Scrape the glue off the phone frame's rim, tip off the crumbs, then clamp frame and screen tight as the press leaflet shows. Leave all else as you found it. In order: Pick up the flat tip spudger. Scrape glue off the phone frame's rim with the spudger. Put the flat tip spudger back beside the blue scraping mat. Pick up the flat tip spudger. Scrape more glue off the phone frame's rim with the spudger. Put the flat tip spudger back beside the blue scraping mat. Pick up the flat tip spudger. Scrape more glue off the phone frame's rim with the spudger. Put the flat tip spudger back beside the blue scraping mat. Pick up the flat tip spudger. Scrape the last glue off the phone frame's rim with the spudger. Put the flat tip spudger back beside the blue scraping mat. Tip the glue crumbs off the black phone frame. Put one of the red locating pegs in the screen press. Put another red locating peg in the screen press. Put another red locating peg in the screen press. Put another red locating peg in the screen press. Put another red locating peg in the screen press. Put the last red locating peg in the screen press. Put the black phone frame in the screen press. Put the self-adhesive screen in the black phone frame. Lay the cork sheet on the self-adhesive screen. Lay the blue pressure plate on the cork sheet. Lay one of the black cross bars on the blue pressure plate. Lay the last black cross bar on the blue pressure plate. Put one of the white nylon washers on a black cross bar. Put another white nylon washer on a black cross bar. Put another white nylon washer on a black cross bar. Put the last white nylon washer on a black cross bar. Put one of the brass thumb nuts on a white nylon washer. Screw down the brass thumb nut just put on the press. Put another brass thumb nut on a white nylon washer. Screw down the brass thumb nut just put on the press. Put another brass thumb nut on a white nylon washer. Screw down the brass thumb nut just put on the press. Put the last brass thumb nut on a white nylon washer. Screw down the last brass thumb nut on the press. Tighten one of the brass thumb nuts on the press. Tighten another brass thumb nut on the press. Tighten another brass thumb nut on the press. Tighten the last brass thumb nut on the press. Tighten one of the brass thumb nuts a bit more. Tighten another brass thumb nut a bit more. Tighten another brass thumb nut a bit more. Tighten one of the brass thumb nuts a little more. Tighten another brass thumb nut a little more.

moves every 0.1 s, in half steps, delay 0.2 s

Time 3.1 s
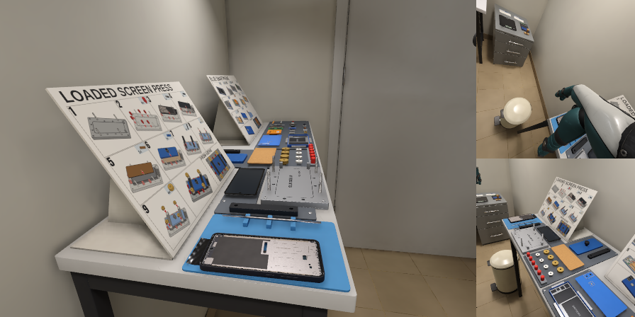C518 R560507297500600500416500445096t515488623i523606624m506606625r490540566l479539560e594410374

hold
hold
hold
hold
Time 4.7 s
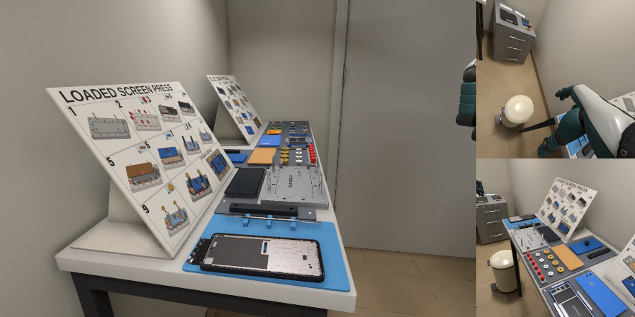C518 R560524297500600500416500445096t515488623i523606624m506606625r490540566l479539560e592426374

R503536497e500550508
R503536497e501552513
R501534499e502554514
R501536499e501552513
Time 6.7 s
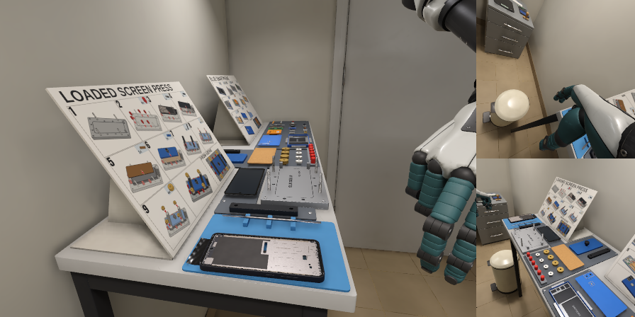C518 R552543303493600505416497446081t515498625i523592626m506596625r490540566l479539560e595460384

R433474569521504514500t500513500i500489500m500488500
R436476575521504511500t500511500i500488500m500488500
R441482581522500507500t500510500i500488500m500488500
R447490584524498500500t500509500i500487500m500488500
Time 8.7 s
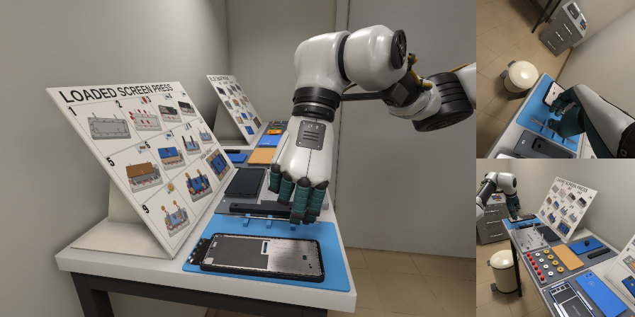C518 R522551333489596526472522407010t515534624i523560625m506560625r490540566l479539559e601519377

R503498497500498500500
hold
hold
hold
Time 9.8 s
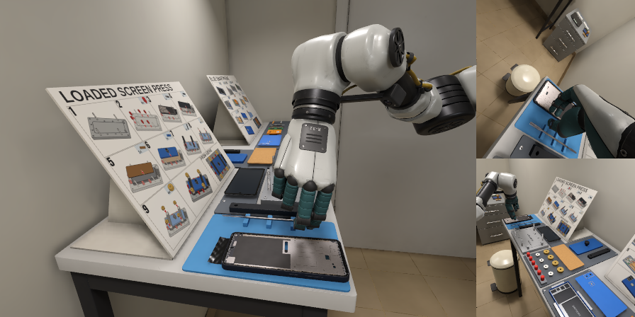C518 R522551331488596524477521405010t515534624i523560625m506560625r490540566l478539559e600520376

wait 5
R508502514498502489500
R512510527495504480500
R514512533494504476500
R514512530494504476500
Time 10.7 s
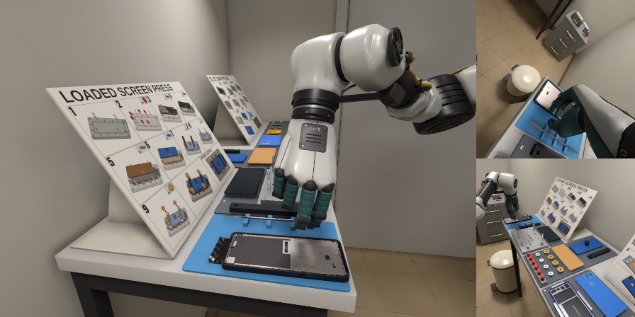C518 R523552332491597523477521405010t515534624i523560625m506560625r490540566l478539559e600519376

R510512520496504484500
R507514510499502493500
R504514502500500497500
R503512500
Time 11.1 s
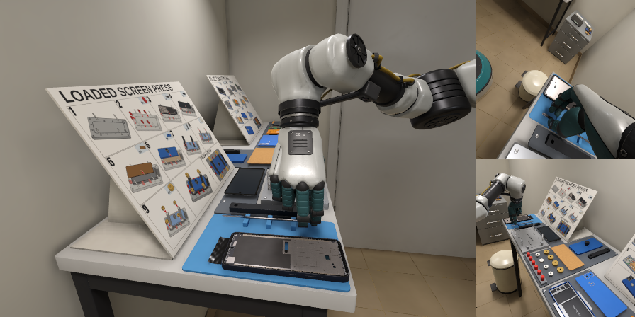C518 R525555338507598519477521405010t515534625i523560625m506560625r490540566l478539559e599517377

R503506500
R503500500
R503500500
hold
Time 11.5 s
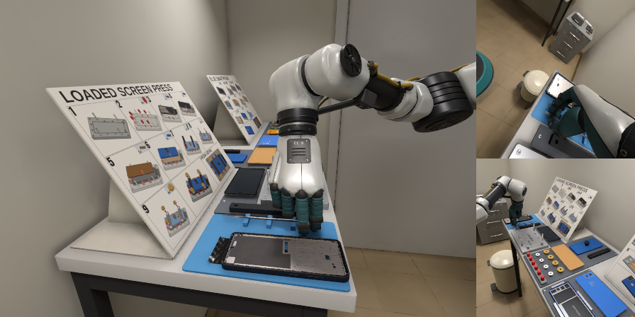C518 R526558339508598519477521405010t515534625i523559625m506559625r490540566l478539559e599518376

hold
R503498500i501501501
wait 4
Rt500506500i500495500m500495500
hold
Rt500506500i500494500m500495500
Rt500502500i500499500m500499500
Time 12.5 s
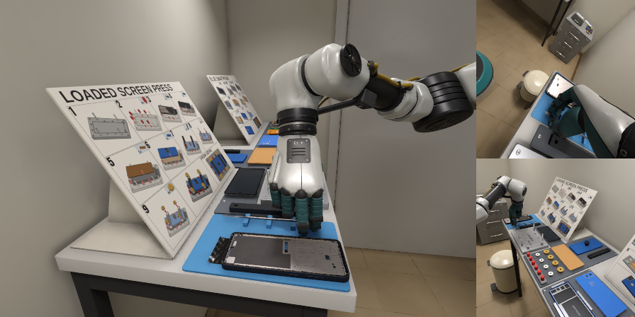C518 R525558339508598519477521405008t515535625i524558626m506559625r490540566l478539559e599518376

Rt501505498i499498499m500499499r500500499l500500499
Rt501504498r500500498
Rt500505498i499496499m500498499l501501498
Rt500503500m500498500r500501498
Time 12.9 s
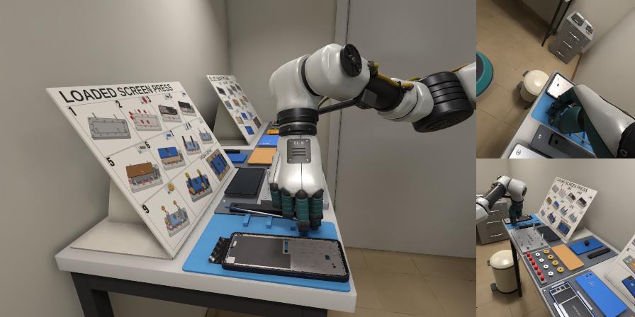C518 R526558339508598519477521405001t515539625i524555626m506555625r490540565l478539559e599518376

Rt500503500
Rl500500499
Ri500498500
Rt501506498i500498499m500498499
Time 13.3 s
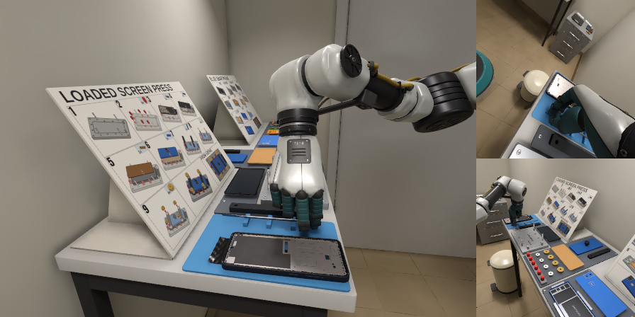C518 R526558339509598519477521405000t515540625i524553626m506554625r490541563l479540557e599518376

Rt501511496i499495498m500495498r500500499l500500499
Rt502516494i498493497m499493497r500500497l500500498
Rt502516494i498492497m499492496
Rr500500497l501501498
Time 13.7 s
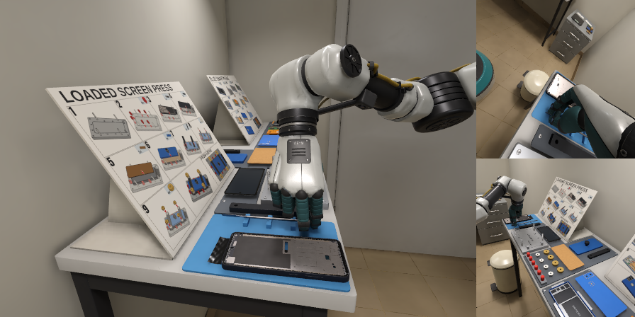C518 R526558339508598519477521405000t515541624i524553625m506553625r490541563l479540556e599518376

Rr499500497l501501498
Ri498492497l500501498
hold
R499486499500500503500r500501498l500501498
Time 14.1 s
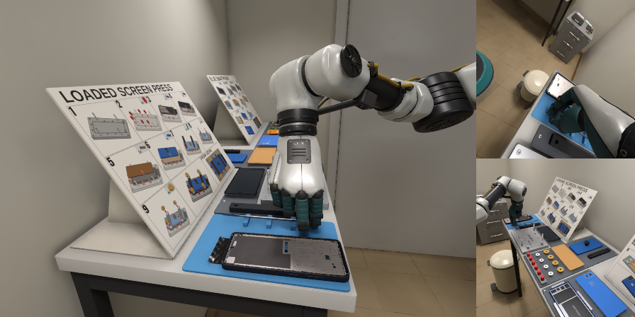C518 R526558339508598519477521405000t515542624i524553625m506553625r490541559l479541554e599518376

R493466498501502507500
R482458495504506516500
R468468492506508527500r500501499
R458480490506508533500
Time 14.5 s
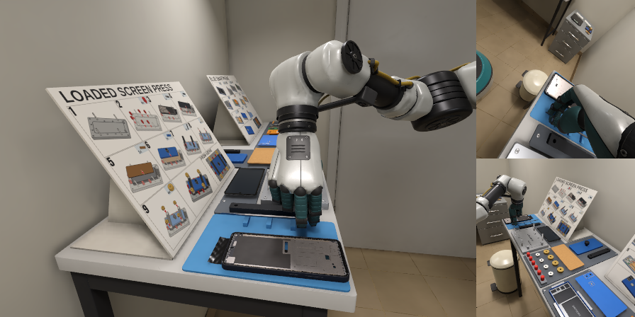C518 R525555339507598520477521405000t515541624i524552625m506553625r490542557l478542551e599517376

R457488488507508534500
R459490488508508536500
R462494488507508537500
R465494486507506537500
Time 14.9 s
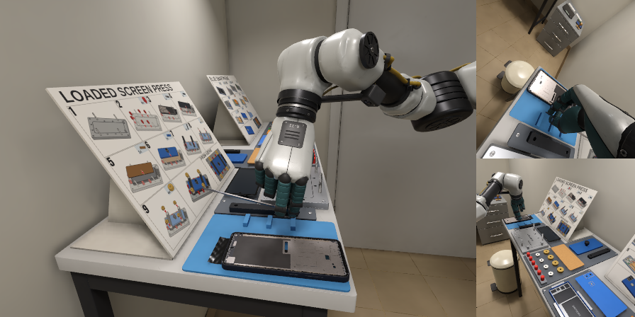C518 R515551337487596524467519408000t515541624i524552625m506553625r490542556l478542551e599518375

R467496484507504537500
R470498485507502537500
R474500483505500538500
R478500482507498537500
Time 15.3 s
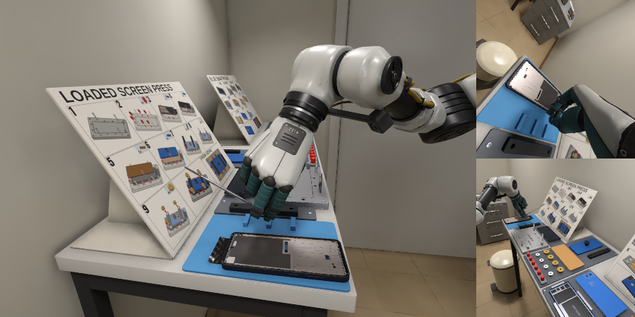C518 R506550335464589530458514410000t515541624i524552625m506553625r490542556l478542551e602524373

R481500479507498537500
R484500480506498536500
R487502480504496534500
R488504484504496528500
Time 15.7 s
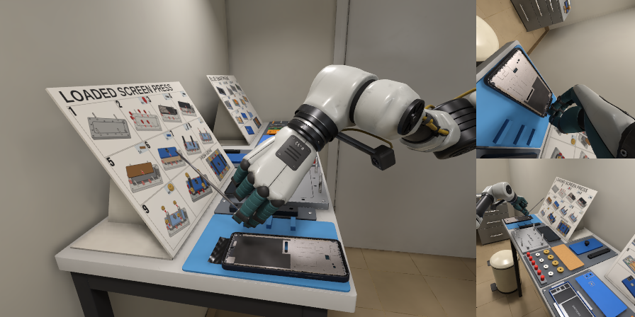C518 R500550331443575534456506410000t515541624i524552625m506553625r490542556l478542551e606532369

R486510491503498519500
R489512497502500511500
R493508498
R499502499
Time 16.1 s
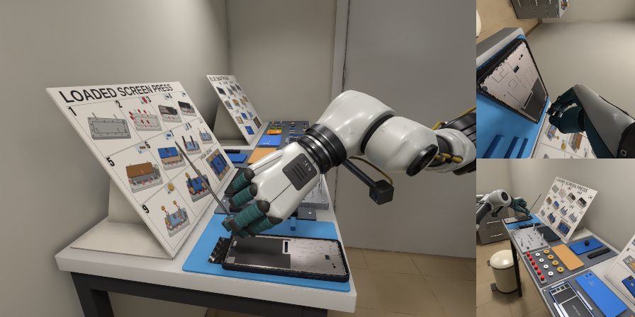C518 R496552328428561534457500410000t515541624i524552625m506553625r490542556l478542551e610538365

hold
hold
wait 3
Rt501515494m500492495r500501500
hold
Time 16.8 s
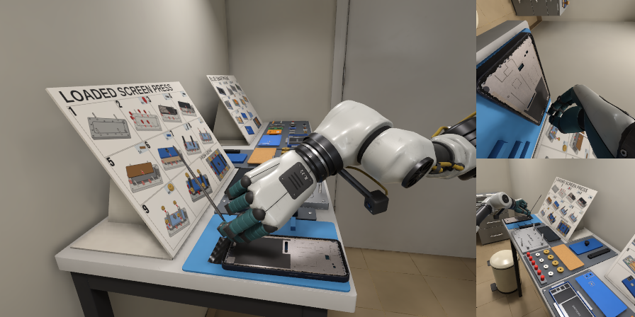C518 R495553328427559535457500410000t515541624i524552625m506553625r490542556l478542551e611539363

hold
R500502500501498501500
R497506500
R493504501
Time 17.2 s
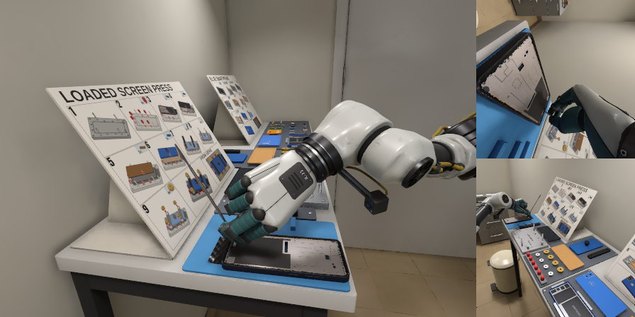C518 R495553328427559535457500410000t515541624i524552625m507553624r490543556l478542551e611539363

R490498501
R489496502
R489496502
R487496504
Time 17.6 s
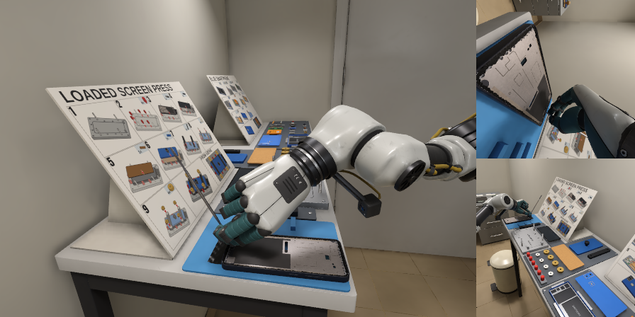C518 R492555328427559534458500409000t515541624i524552625m507553624r490543556l478542551e610539362

R487496504
R486496502
R487494501
R489496502
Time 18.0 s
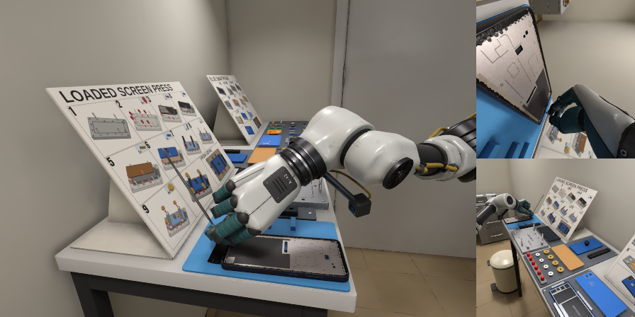C518 R489555329427559534458500409000t514541624i524552625m507553624r490543556l478542551e608539360

R491494502
R497490500
R504486499
hold
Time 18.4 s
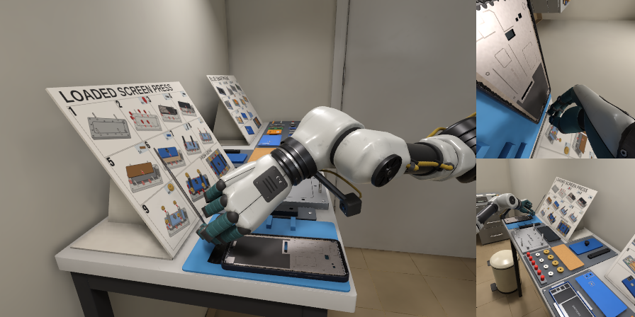C518 R486554330427559534458500409000t514541624i524552625m507553624r490543556l478542551e606538358

hold
hold
R507494496500510500500
R509492492500520500500
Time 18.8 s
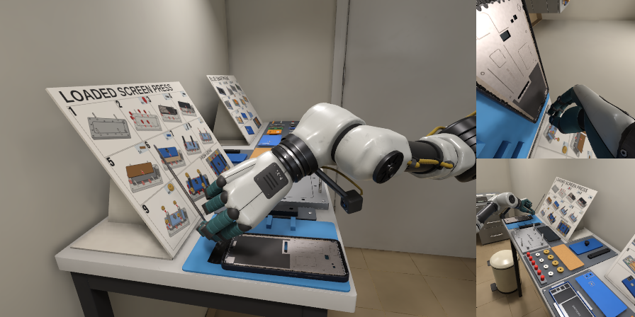C518 R487553330427559534458500409000t514541624i524552625m507553624r490543556l478542551e606538359

R512492486500528500500
R512492486500532500500
R515494486500536500500t503515494i498493497m499492496
R515494486501536501500
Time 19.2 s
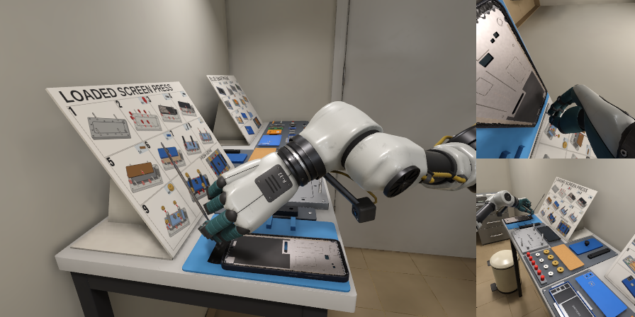C518 R489553328433559545445500417000t514541624i524552625m507553624r490543556l478542551e606541353

R515496486501536501500
R515498486501536501500
R513498488500534500500
R510498488500530500500
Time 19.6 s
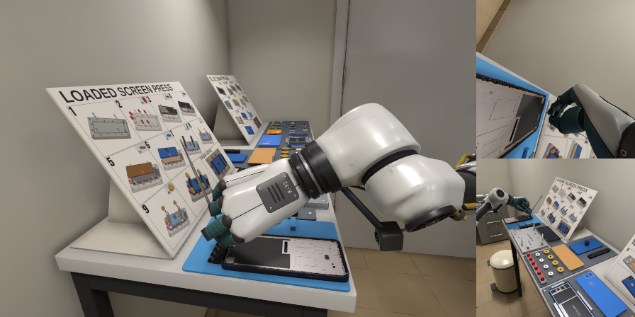C518 R492553326446559561425500434000t515541624i524552625m507553624r490543556l478542551e606544340

R510496491501524501500
R507496493501516501500
R506496497500510500500
R504496499
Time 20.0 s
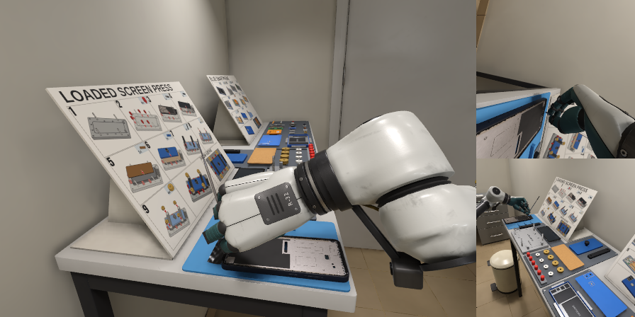C518 R494553324459559570414500450000t515541624i524552625m507553624r490543556l478542551e605544329

R504498499500502500500
hold
hold
hold
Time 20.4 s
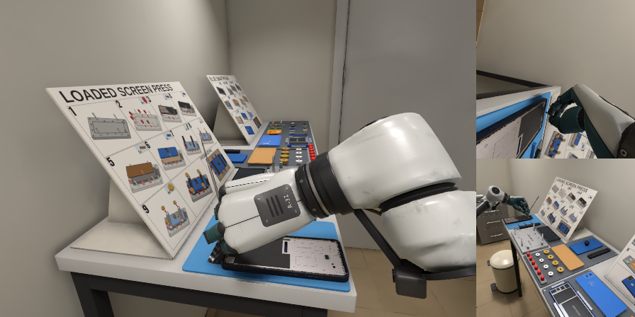C518 R494553324462559571412500453000t515541624i524552625m507553624r490543556l478542551e605544327

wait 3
R500500500
R500504500
R500504500
R499504501
R493500501m498491495
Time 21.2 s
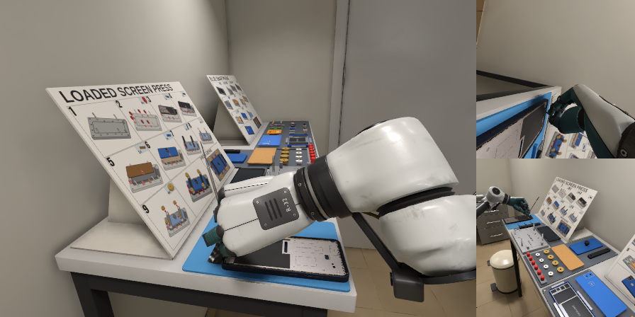C518 R494554324462559571412500453000t515541624i524552625m507553624r490543556l478542551e605544327

R490498501
R487498504
R487498504
R487496504t502516494i499495498m500492496
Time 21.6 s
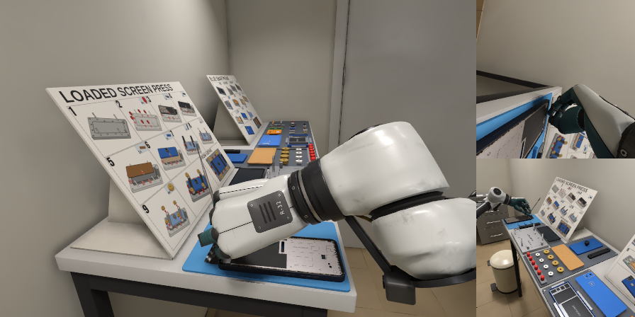C518 R492555324462559571412500453000t515541624i524552625m505552624r490543556l478542551e604543327

R487496504
R486496502
R486498502
R487498504
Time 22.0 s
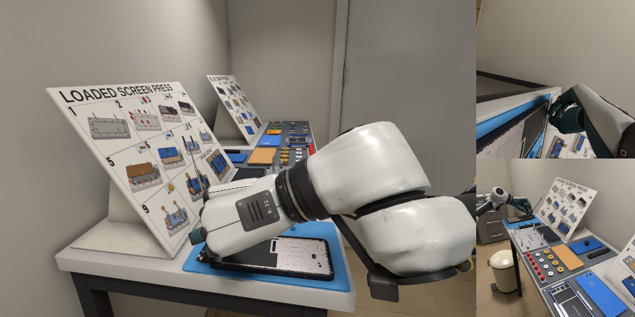C518 R489555325462559571412500453000t515541624i524552625m506552624r490543556l478542551e602541326

R487498504
hold
hold
hold
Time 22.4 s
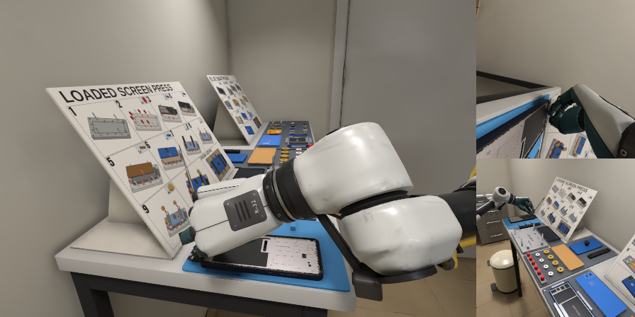C518 R486555326462559571412500453000t515541624i524551625m506552624r490543556l478542551e599539325

R503496500
hold
hold
hold
